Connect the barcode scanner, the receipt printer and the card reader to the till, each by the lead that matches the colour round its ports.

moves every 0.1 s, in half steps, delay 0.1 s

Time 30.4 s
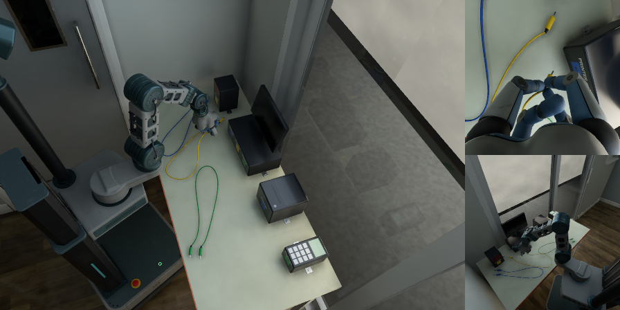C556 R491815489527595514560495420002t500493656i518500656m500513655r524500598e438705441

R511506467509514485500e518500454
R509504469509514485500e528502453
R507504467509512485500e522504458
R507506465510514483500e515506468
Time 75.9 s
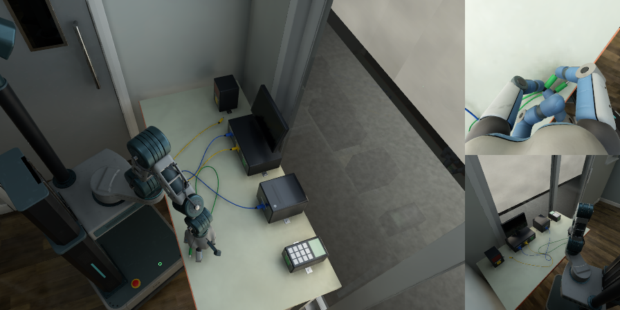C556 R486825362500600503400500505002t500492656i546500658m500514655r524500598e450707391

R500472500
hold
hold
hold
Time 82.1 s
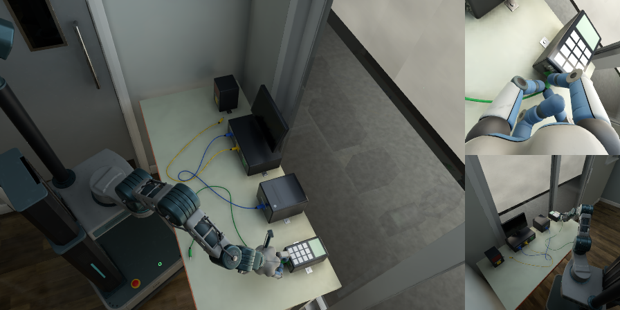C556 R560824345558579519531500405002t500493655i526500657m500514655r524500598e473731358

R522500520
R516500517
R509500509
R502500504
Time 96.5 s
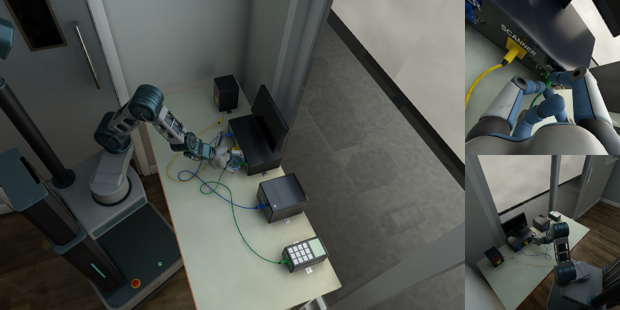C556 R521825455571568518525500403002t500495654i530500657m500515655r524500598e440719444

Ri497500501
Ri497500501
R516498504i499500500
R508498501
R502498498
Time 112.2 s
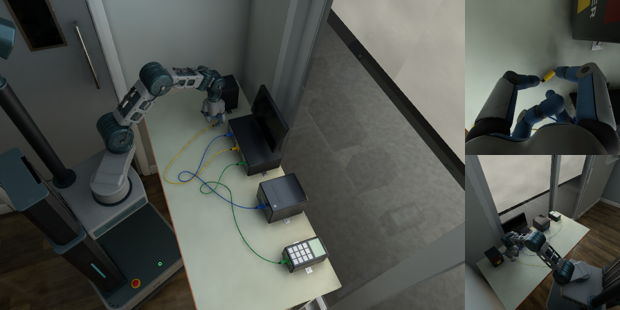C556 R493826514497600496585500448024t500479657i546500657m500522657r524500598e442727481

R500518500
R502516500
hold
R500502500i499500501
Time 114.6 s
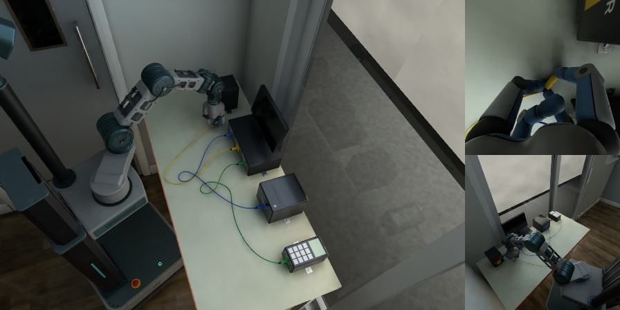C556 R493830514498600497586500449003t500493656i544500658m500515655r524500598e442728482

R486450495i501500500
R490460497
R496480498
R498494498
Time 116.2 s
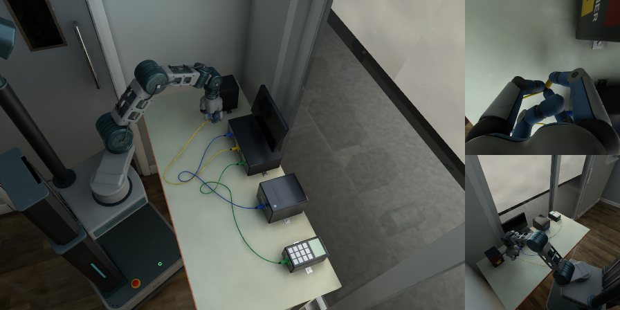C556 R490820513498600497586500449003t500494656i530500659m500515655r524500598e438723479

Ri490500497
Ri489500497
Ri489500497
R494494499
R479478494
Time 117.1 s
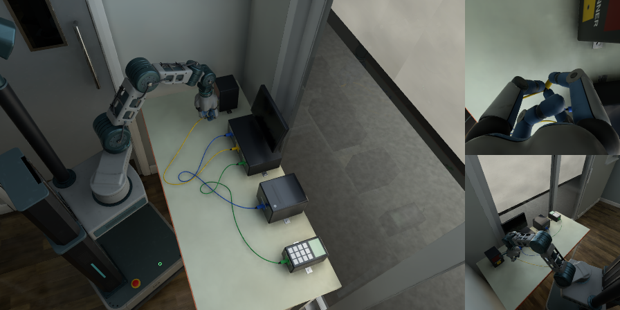C556 R484816515504600501582498442003t500494655i529500659m500515655r524500598e429718477

R462508568527546465500
R464510570529546465500
R466512571527544465500
R476518570527544467500
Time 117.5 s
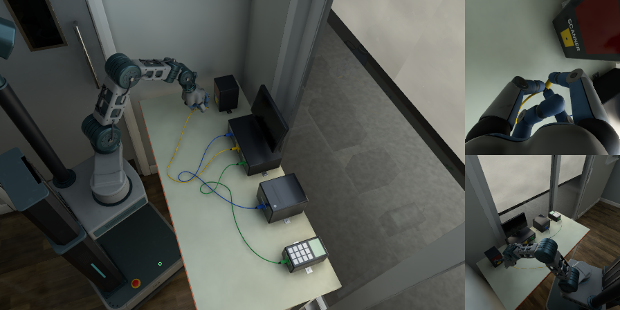C556 R476816529530594515557495418003t500494655i529500659m500515655r524500598e413716479

R492526565523536472500
R516536547512522483500
R537538529505510491500
R544526518
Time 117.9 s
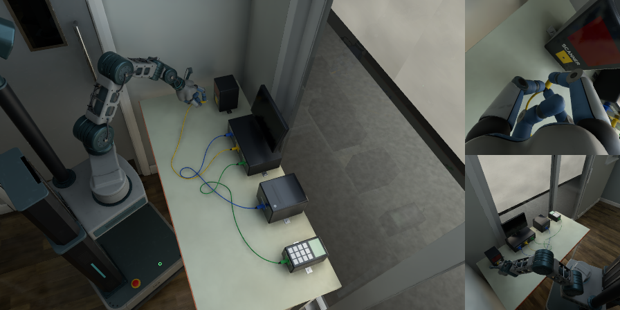C556 R475821542551584518534499406003t500494655i529500659m500515655r524500598e406722488

R531510513
R515502507
hold
hold
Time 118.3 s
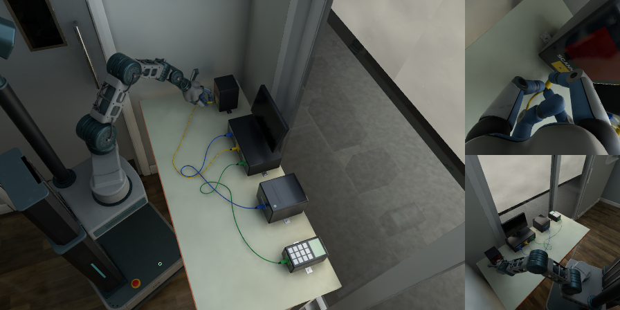C556 R482825545552584518533500405003t500494655i529500659m500515655r524500598e411726492

R506498499502500496500
R510498503501500494500
R510498503
R508498503
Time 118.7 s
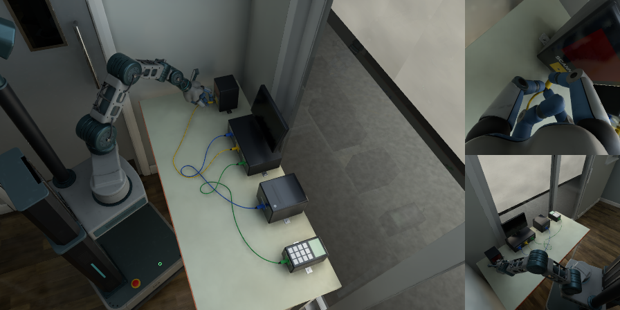C556 R483825545554582518533500406003t500494655i529500659m500515655r524500598e411726492

R508498503
R506500503
R506500503
R506500501
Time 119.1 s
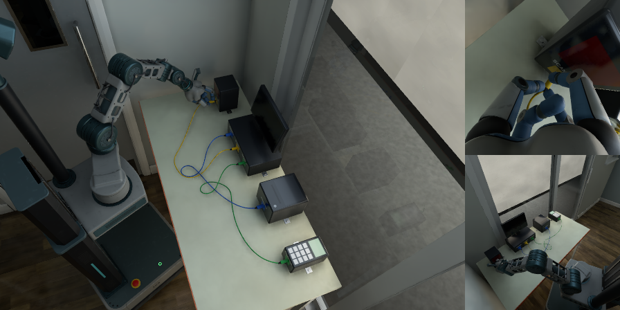C556 R485824546554582518533499406003t500494655i529500659m500515655r524500598e412727493

hold
hold
R510500503
R519500506
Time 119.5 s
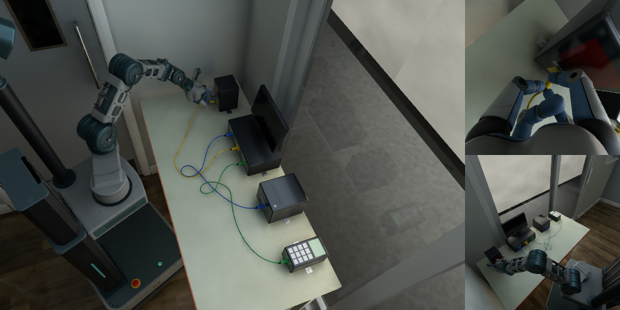C556 R485824546554582518533499406002t500494655i529500659m500515655r524500598e412727493

R525500506e510514503
R526500504
R530500501502502498500
R536500503i491500497
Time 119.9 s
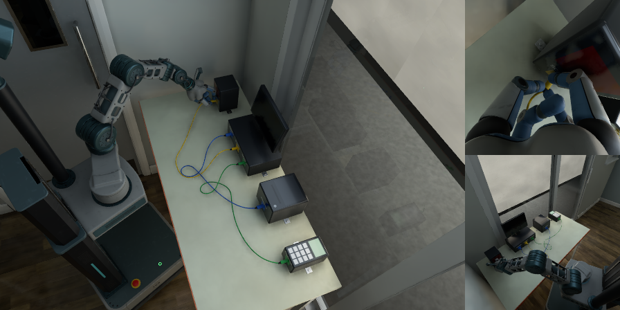C556 R487824547554582518533499406002t500494655i528500659m500515654r524500598e413729493

R532500501
R532500501
R532500501
hold
R534500501
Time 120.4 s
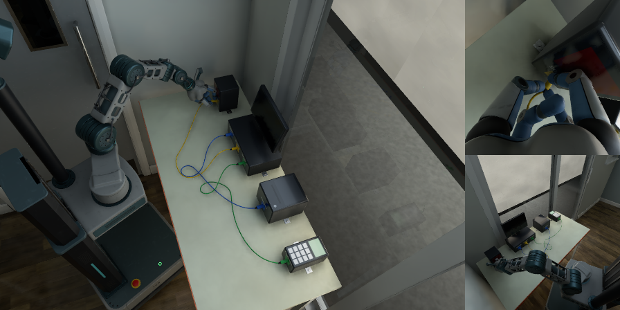C556 R488824547555582519533499406002t500494655i527500659m500515654r524500598e414729493

R540502500
R546502500
R548502502
hold
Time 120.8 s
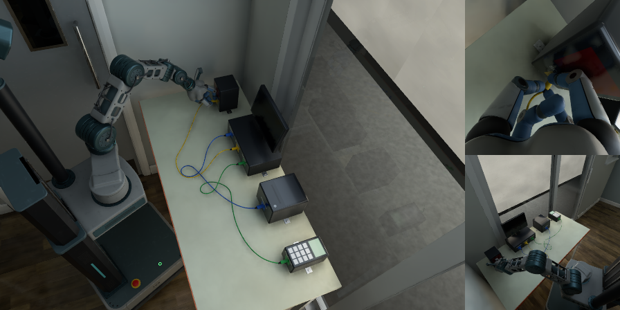C556 R488824547555582519534499406003t500494655i527500659m500516654r524500598e414729493

hold
R552502501
R558502503
R560502502
hold
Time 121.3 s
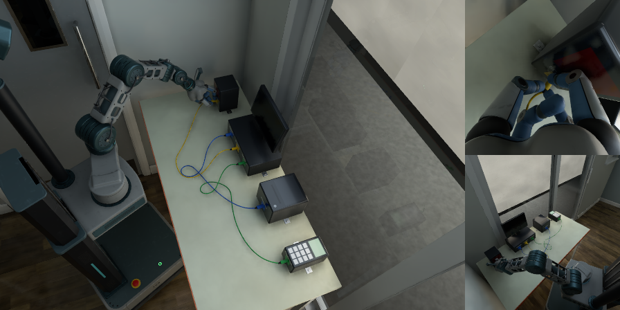C556 R488824547555581519534499406004t500493655i526500659m500516654r524500598e414729493

R506506503500500502500 B500500500
hold
hold
Ri502500500
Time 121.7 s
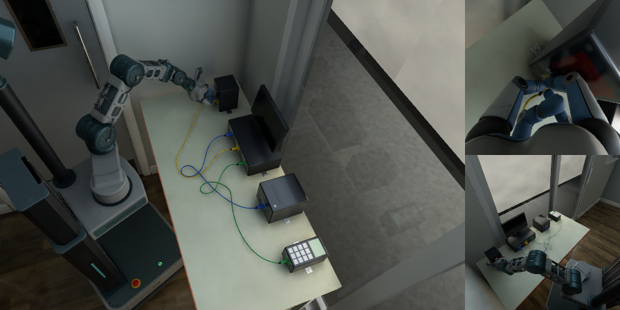C556 R489823548558579520534499406004t500493656i517500656m500516654r524500598e413729493

R500514498
R498514498495502511500
R498516498496504516500
R498516498496504516500
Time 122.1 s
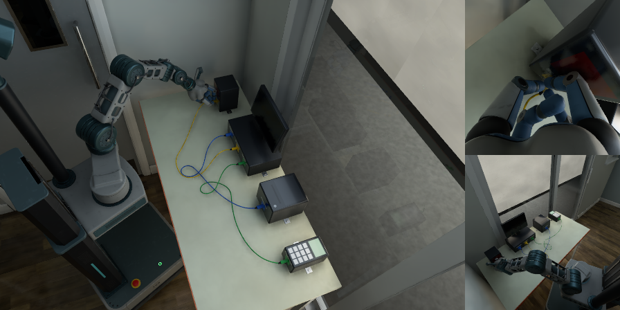C556 R489823548557580519534499406004t500493656i517500655m500516654r524500598e413729493

R500516498
R502516498
R502516498
hold
R502516498t500481502i499500500m500509499
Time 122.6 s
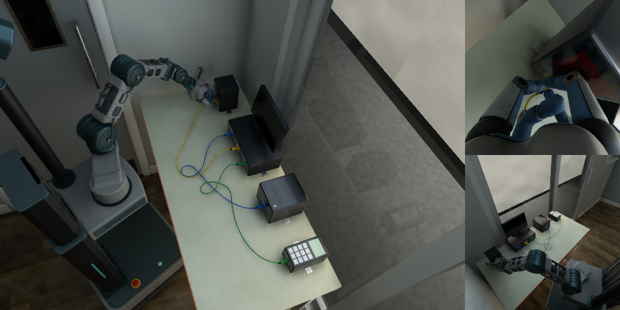C556 R488823548554582519533500406004t500494655i518500656m500517655r524500598e414729493

Rt500486499i499500500
Rt500487498i499500500m500509499
Rt500492501i499500500m500508500
Rt500497503m500502501
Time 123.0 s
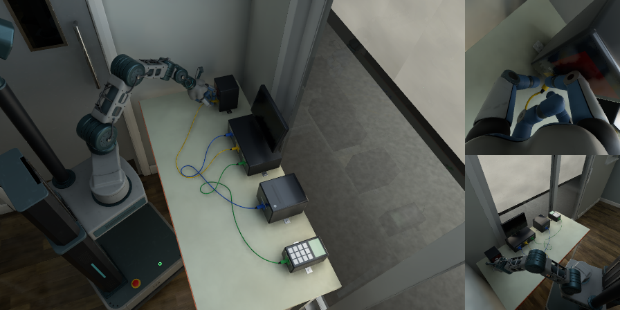C556 R488823548554582518533500406026t500479654i519500656m500525654r524500598e414729493

R506516497t500500503m500499501
hold
hold
hold
hold
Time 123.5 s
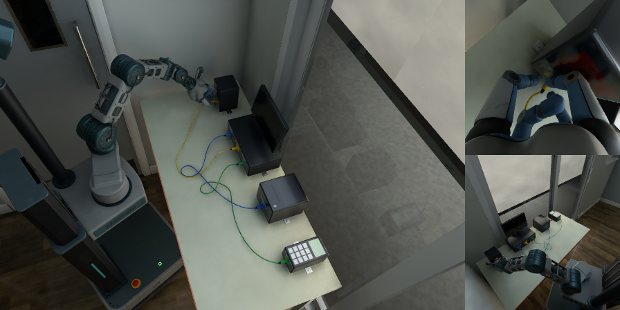C556 R488823548554582518533500406028t500478658i519500656m500525655r524500598e414729493

R500514496500502500500
R495514494503500494500
R487512489505498487500
R483510486506500483500
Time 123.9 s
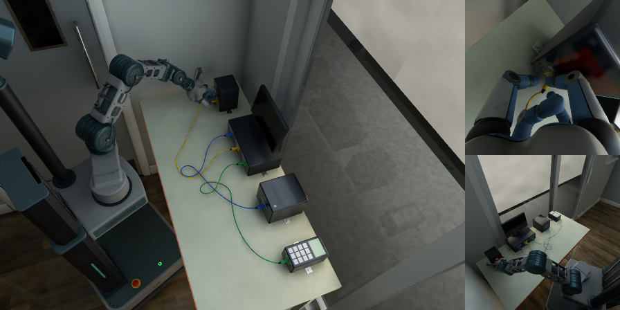C556 R488824547558579520533500406028t500478657i521500657m500525655r524500598e413729493

R485506485504500484500
R489504489505500487500
R495502492503500494500
hold
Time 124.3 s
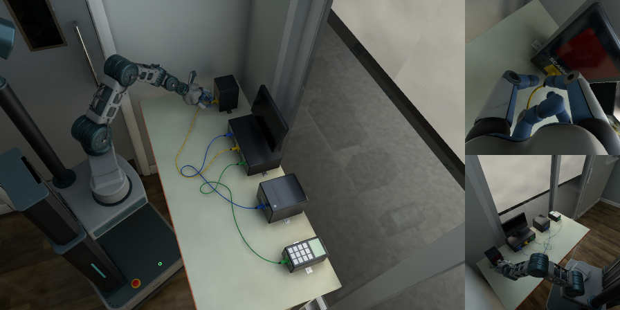C556 R485825545566572523533500406028t500478657i520500657m500525655r524500598e408729492

hold
hold
R500500502501500494500
R502500504503500488500
R507500505503500488500
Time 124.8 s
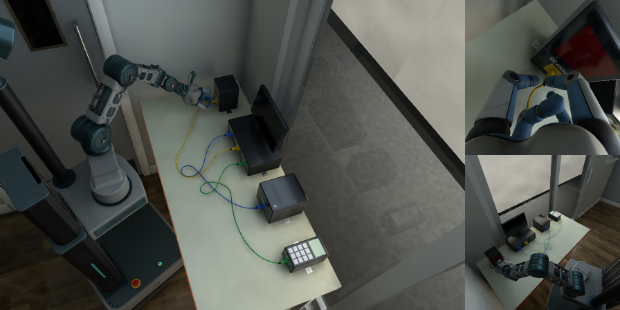C556 R485824545567570524533500406028t500478657i520500657m500525655r524500598e407729493

R508500503
R508500501502500496500
hold
hold
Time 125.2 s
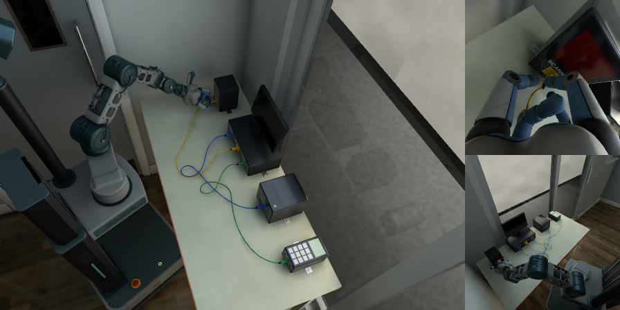C556 R486824546571566525533500406028t500478657i518500656m500525655r524500598e406731494

hold
Rt500504501m500497501
Rt500505500
Rt500506499
Rt500508498m500496500
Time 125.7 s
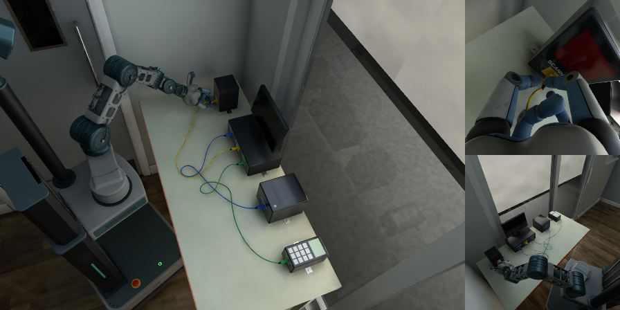C556 R486824546571565525534500406023t500481658i518500656m500523655r524500598e406731494

Rt500508498m500495499
Rt500508498m500495499
R500500500t500508497m500495499
Rt500509496m500495498
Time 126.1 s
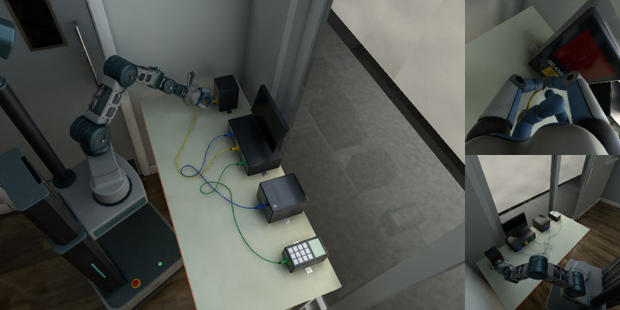C556 R486824546571565525534500406010t500489656i518500656m500519655r524500598e406731494

Rt500509495m500495498
Rt500509495m500495498
Rt500510494m500495498
Rt500511493
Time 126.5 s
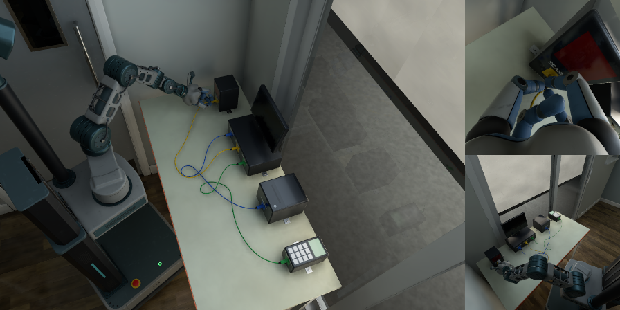C556 R486824546571565525534500406003t500493655i518500656m500515654r524500598e406731494

Rt500520487
Rt500526483
Rt500527481
Rt500528478
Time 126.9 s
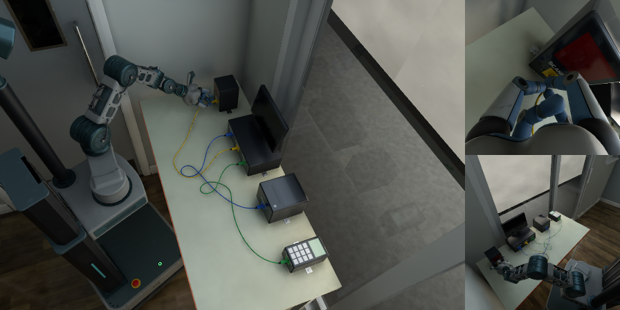C556 R486824547571565526534500406001t500496654i518500656m500516654r524500598e406731494

Rt500530473
Rt500529473m500492497
hold
R505502489
R511500491
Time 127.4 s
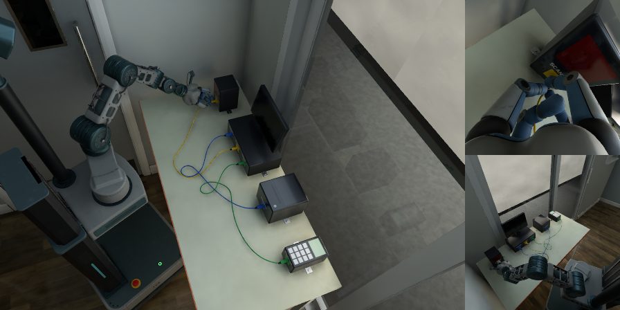C556 R486824547571565526534500406000t500500653i518500656m500519654r524500598e406731494

R517500490
R523500490
R527500491
R533500491
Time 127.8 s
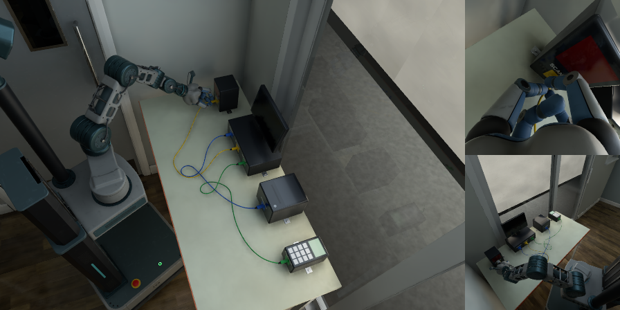C556 R486825547571566526535500406000t500501652i518500656m500520654r524500598e407731494

R537500490
R537498489
R537498489
hold
hold
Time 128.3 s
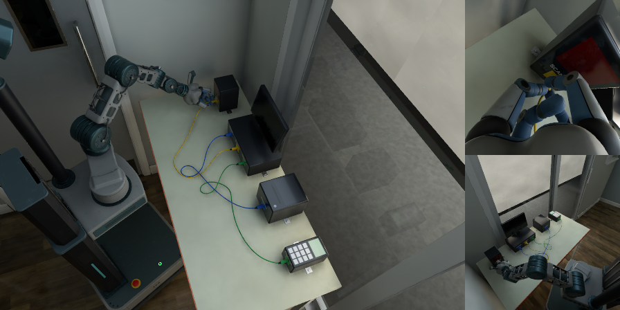C556 R487825548570566526535500406000t500501652i518500656m500520653r524500598e408731494

R529498487
R521498486
R513500487
R507500487
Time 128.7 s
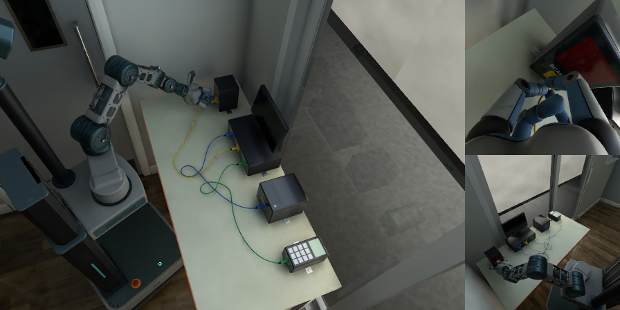C556 R487825548571566526534500406000t500501652i518500656m500520653r524500598e407731494

R507500487
hold
R509500487
R509500487
R509500489
R507500493
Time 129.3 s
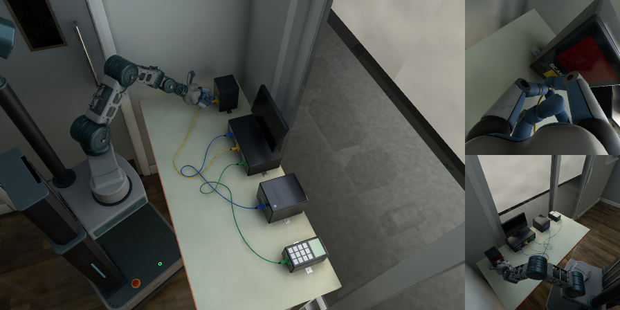C556 R486824547571565526534500406000t500501652i518500656m500520654r524500598e407731494

R504502498
R502502500
R502502504
hold
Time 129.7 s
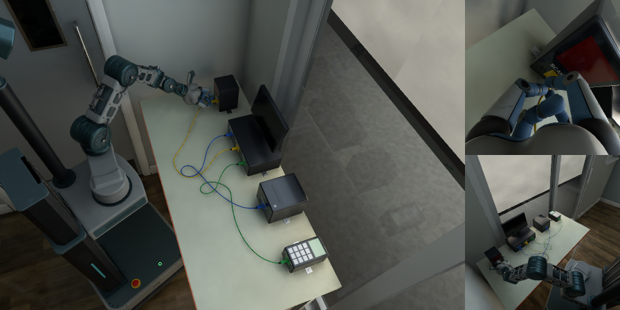C556 R486825548571565525533500406000t500501652i518500656m500520654r524500598e407732495

R502500502
hold
hold
R509500505
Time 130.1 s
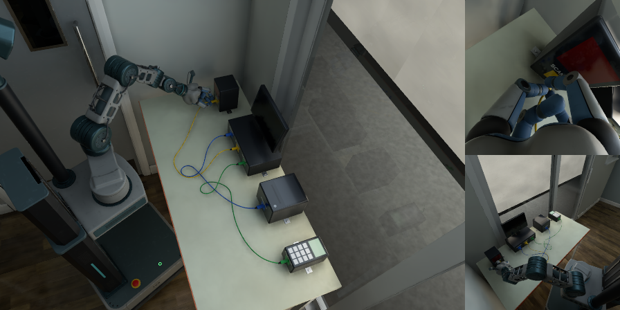C556 R486825548571565525533499406000t500502652i518500656m500521654r524500598e406732495

R513500507
R519500506
R525500506
R531498505
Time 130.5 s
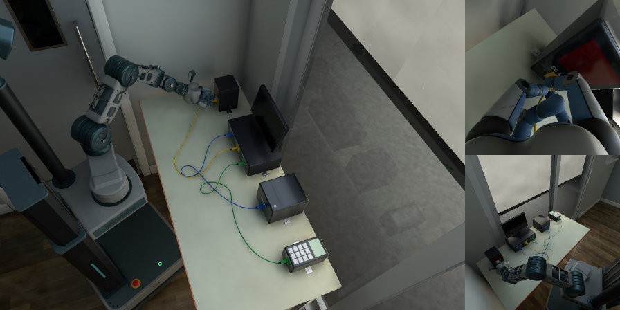C556 R487825549571566525533499406000t500502651i518500656m500521654r524500598e407732496

R534498503
R534498503
R534498501
hold
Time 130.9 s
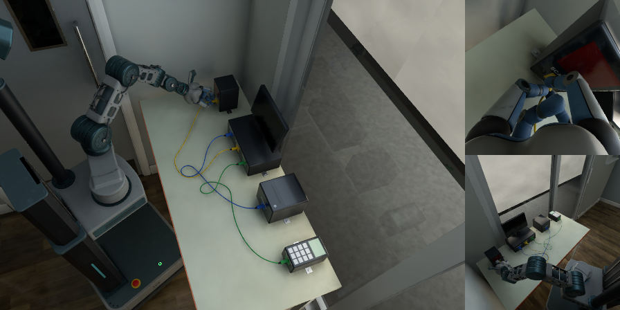C556 R487825549571566525533499406000t500503651i518500656m500522653r524500598e408732496

R534500501
R532500501
R524500500
R516500501
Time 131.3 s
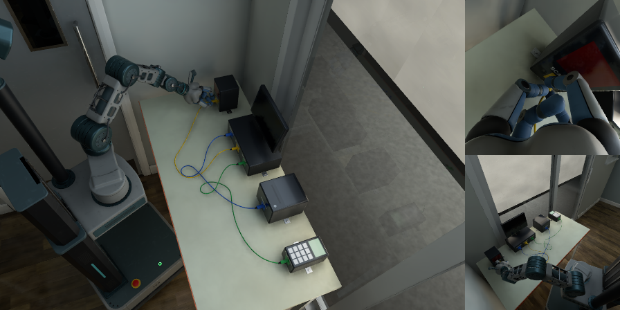C556 R487825549571566525533499406000t500503651i518500656m500522653r524500598e408732496

R506500499
R500500498
R498500500500498500500
hold
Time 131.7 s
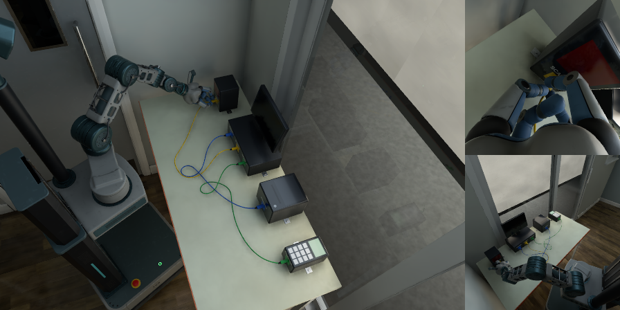C556 R487825549571565525533500406000t500503651i518500656m500522654r524500598e407732496

R500502500
hold
Rt500506495i508500501m500504499
Rt500481504m500509498
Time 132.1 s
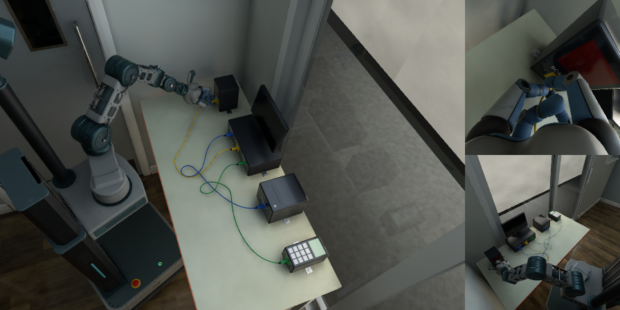C556 R487825549571566525533499406000t500503651i518500656m500522654r524500598e407732496

Rt500484501m500509498
Rt500482503m500509497
R502498500t500487504m500505502
Rt500493504m500500503
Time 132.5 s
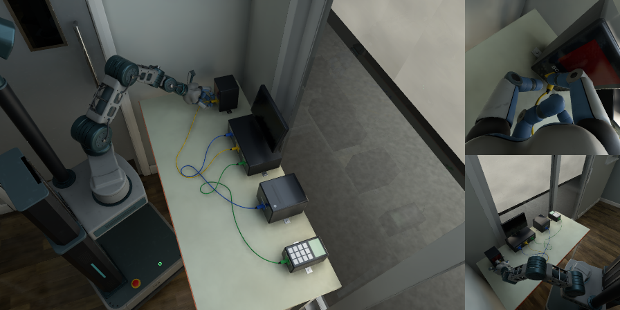C556 R486825549571566525534499406028t500485653i526500657m500532652r524500598e407732496

Rt500497503m500495503
Rm500496503
Rt500500501m500499503
hold
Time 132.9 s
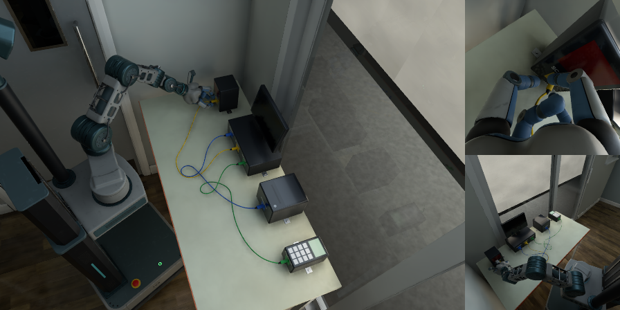C556 R487825549571566525534499406030t500480657i526500657m500530656r524500598e407732496

hold
hold
R486486495
R471470489
R458452484
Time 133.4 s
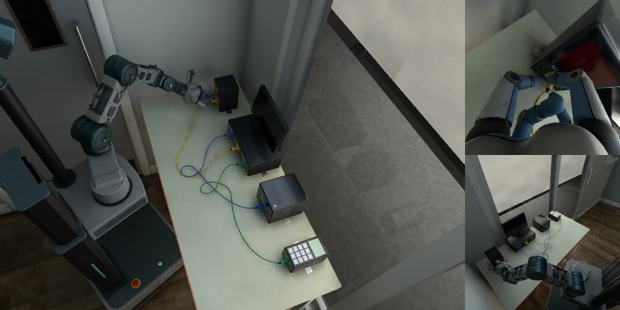C556 R485823548571566525534500406032t500480657i526500657m500531657r524500598e406731495

R456442480498500502500
R455438474495500513500
R459438468492502523500
R467442465489502531500
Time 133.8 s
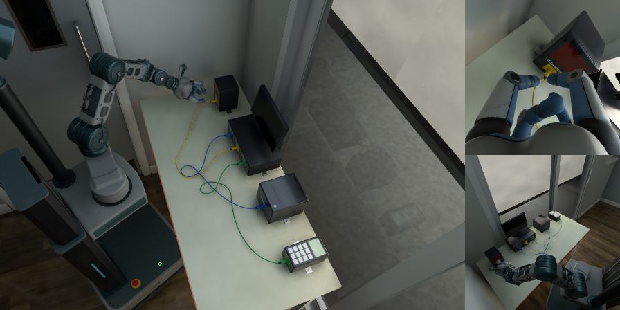C556 R475811544567570524534500406032t500480657i526500657m500531657r524500598e398722487

R473450464487500533500
R475454466487500533500
R477454466487500533500
R477456470487500533500
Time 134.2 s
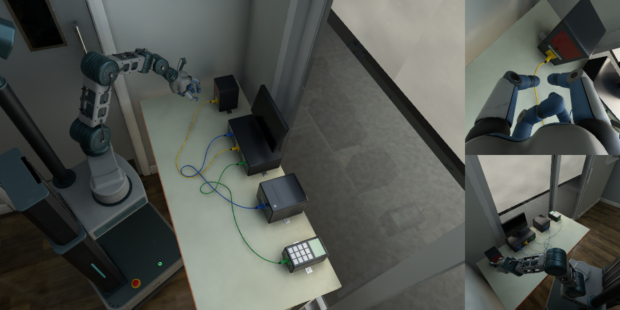C556 R468801536550585518534500406032t500480657i526500657m500531657r524500598e396713477

R479458472489500531500
R484468477490500525500
R488476483494500519500
R495488490495500511500
